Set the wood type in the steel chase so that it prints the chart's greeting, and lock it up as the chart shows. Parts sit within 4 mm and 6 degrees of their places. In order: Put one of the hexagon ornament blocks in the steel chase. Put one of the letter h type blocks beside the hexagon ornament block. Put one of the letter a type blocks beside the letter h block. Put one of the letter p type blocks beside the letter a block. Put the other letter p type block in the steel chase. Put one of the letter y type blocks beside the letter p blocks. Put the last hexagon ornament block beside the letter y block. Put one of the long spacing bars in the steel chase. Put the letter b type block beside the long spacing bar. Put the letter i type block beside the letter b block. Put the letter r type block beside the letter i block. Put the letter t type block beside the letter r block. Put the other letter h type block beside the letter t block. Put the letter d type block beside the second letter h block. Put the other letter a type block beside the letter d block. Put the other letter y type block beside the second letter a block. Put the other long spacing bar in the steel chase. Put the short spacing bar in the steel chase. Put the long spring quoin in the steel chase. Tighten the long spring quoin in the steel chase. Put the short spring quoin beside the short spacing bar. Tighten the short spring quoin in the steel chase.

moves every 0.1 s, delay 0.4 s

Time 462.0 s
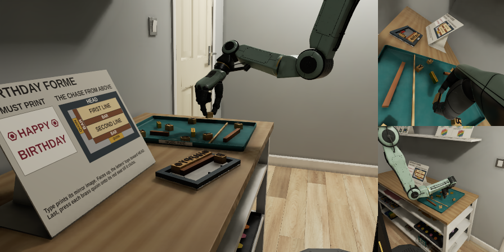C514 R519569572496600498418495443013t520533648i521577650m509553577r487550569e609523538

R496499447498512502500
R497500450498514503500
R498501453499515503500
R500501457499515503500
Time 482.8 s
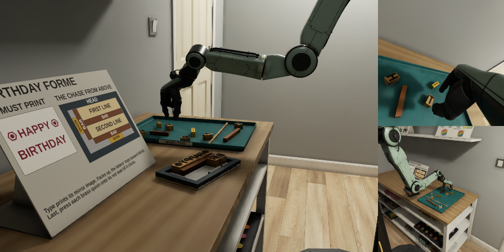C514 R483573576497600504437495577021t520529649i520584650m508553590r487548580e591519533

R500506500
hold
hold
hold
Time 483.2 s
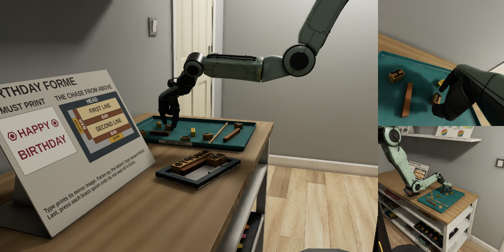C514 R481580574498600503437496577022t519528649i520585650m508553590r487548580e589518533

Rt500505500i500497500
Rt500506500i500496500
Rt500506500i500496500
Rt500505500i500496500
Rt500505500i500496500
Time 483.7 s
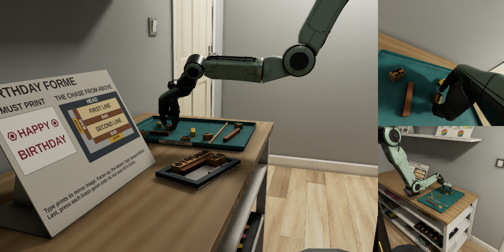C514 R481581574498600503437496577021t520528649i520584650m508553590r487548580e589518533

Rt500500499i499500500
Rt500504499i500496499m500500499r500500499
Rt500507498i501493498m500500496r500500497
Rt501510498i502490498r500500496
Rm500500496
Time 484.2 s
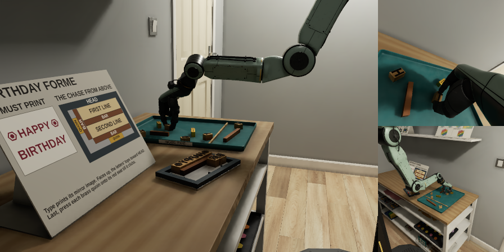C514 R481581574497600503437496577013t520534649i520581650m508553590r487548580e589518533

R500496500t501510498i501491498m500500496r500500497
R500489500m500500496r500500497
R500482498m500500496r500500497
R501476495m500500496r500501497
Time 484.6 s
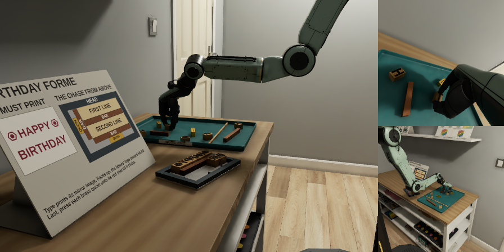C514 R481581574498600503437496577012t520535649i521579650m508553586r487548576e589518533

R505478486501499500500m500500496r500501497
R509488473501498501500
R513496461501498501500m500501497r500501497
R516498453502497501500
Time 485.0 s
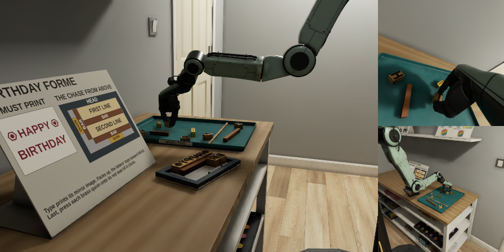C514 R481576574497600503437496577012t520535649i520579650m508553582r487548573e589518533

R517499449502496501500
R517499448502496501500r500502498
R517499448501497501500
R517500448501497502500
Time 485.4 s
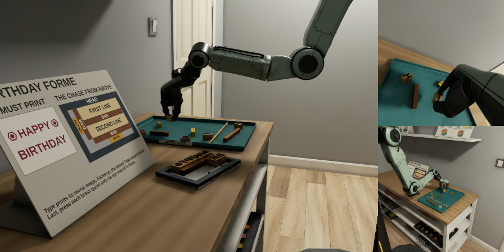C514 R486569560495600505435493575012t520535649i520579650m508554577r487550569e598521527

R517501449501496502500
R517501448501496501500
R516501448501496501500
R517503448501496501500
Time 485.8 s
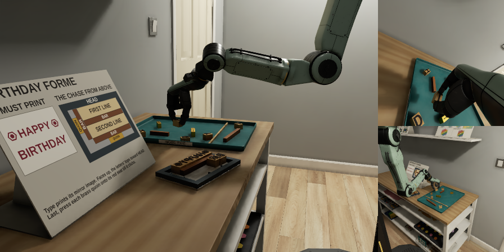C514 R492569540493599508431489572012t520535649i520579650m508554576r487552567e606523523

R517504448501497501500
R517503448501497502500
R517503448501496502500
R517504448501496501500
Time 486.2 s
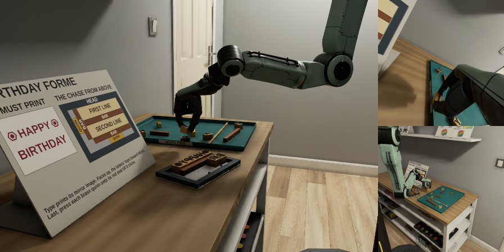C514 R500569515489599511427484567012t520535649i520579650m508554576r487552567e613525519

R516504449501496501500
R516504451501497501500
R513504459501497501500
R509503471
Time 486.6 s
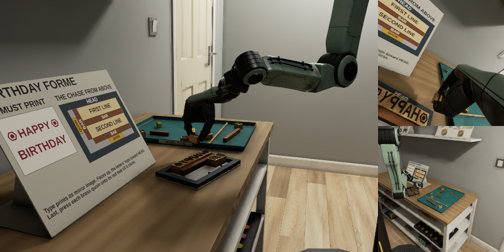C514 R508570492484598513425480563012t520535649i520579650m508554576r487552567e614524515

R505502485
R501500494
hold
hold
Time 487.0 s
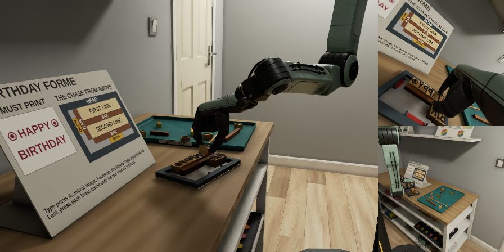C514 R514572472481597515423476559012t520535649i520579650m508554576r487552567e612523509

R501503500
R501506500
R502510500499500500500
R502512500
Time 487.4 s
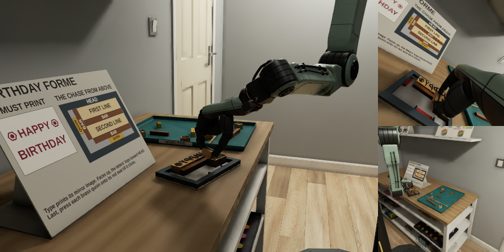C514 R514572470482597514422477559012t520535649i520579650m508554576r487552567e611523508

R501513501
R500512501
R501507501
R502503502
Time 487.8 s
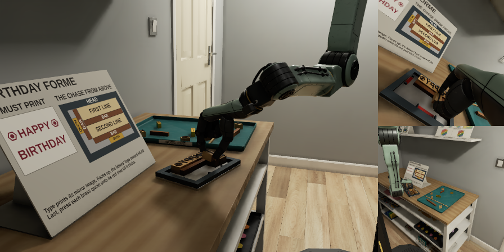C514 R515575470482597514422478559012t520535649i520579650m508554576r487552567e612523509

R502501503
R502500503
hold
hold
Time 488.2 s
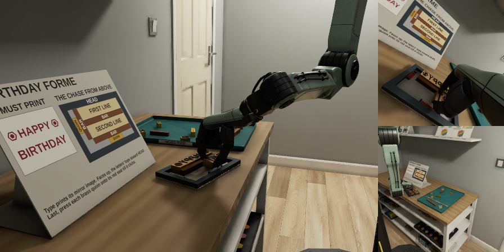C514 R515579470482597514422477559012t520535649i520579650m508554576r487552567e612523509

hold
Rt501505499i501495499
Rt501500500i500499500
Rt500499500i500501500
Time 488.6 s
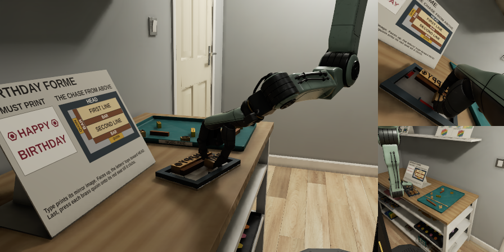C514 R516580471482597513422478559012t520535649i520579650m508554576r487552567e613524510

hold
Rt500499500i500501500
Ri500501500
Rt500497500i500503500
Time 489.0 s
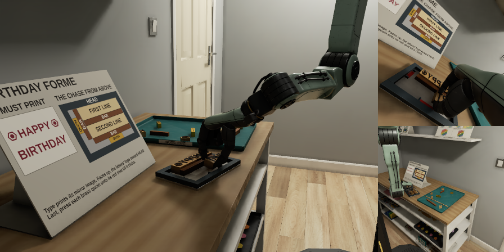C514 R516580471482597513422478559015t520534649i520581650m508554576r487552567e613524510

Rt500498500
Ri500501500
Ri500499500
R500497500t500498500i500498500
R500491500
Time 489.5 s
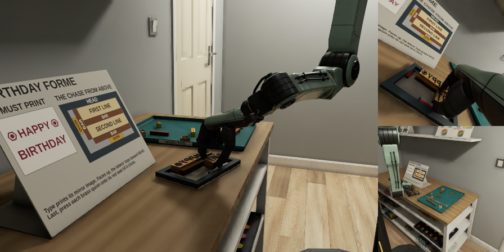C514 R516580471482597513422478559017t520533649i520583650m508554576r487552567e613524510

R500483502t500497500m500499503r500499502
R498477504500499500500m500499507r500497507
R492480511500496500500t500499500m500498509r500497509
R485489522500492499500i500501500m500500507r500497508
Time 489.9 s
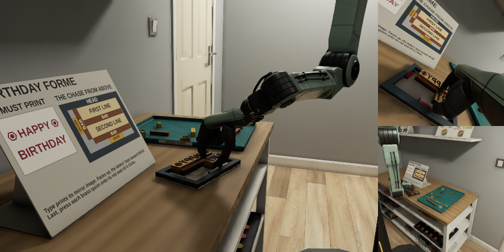C514 R516579471482597513422478559018t520531649i520582650m508554576r487552567e613524510

R478495531499489498500m500500506r500499506
R473497538498486498500m500500503
R471498541499484498500m500500503
R471498541499484499500r500500501
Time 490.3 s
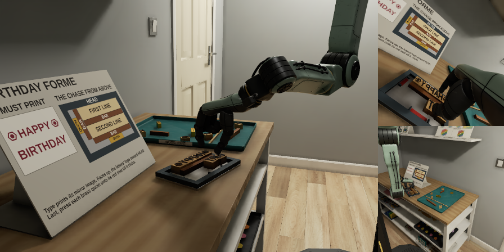C514 R512570476482598512418478554019t520529649i520582650m508552585r487549576e615524513

R471498540499485499500
R471499540500485499500
R471499540500485499500
R471500541499486499500
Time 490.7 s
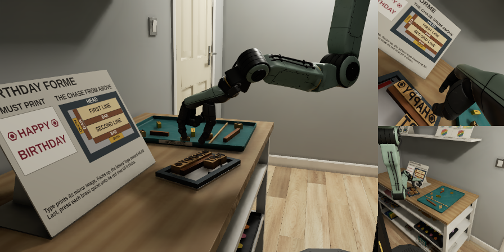C514 R500569493484599506407483534019t520529649i520583650m508552589r487548579e617525520

R471500541499485498500
R470500541500485498500
R469501541501485498500
R469502542501484498500
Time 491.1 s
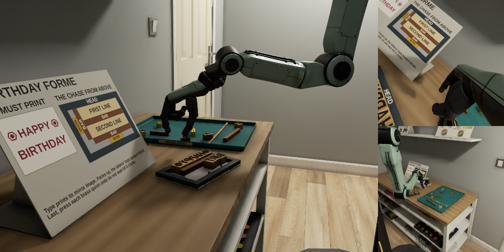C514 R488569511487599501402487512019t520529649i520583650m508552589r487548579e611524522

R470502542500484498500
R471502541500485498500
R472502539501486499500
R476502533501487499500
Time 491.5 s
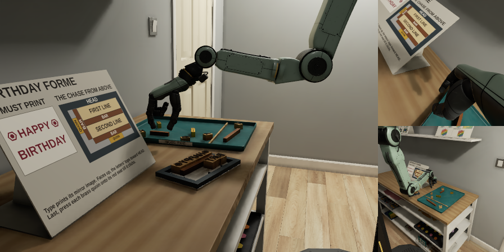C514 R474570529491600499401491487019t520529649i520583650m508552589r487548579e594520528

R479502528501489498500
R482501524501491499500
R487500519501493500500
R492500512501496500500
